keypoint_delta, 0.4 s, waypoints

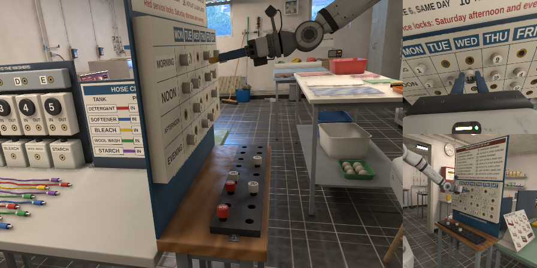R 63 29 843, -96 17 22, 23 6 97, 25. Camera 1249, -2 28 96, 100 7 0

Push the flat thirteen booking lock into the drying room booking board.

R485510501504467531493463483
